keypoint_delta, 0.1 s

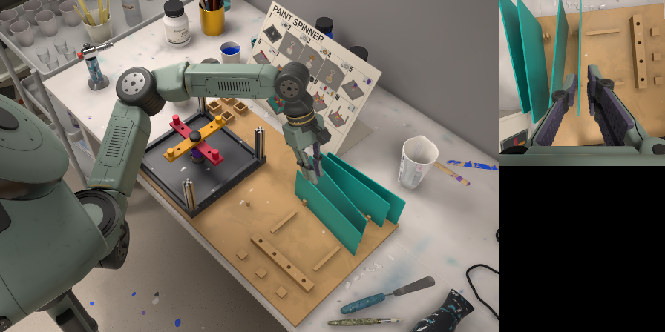R 151 1011 749, 25 91 -33, -80 0 -60, 16. Camera 1195, -1 80 61, 100 1 0

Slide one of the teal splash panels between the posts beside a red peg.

R525512472506495491506495492
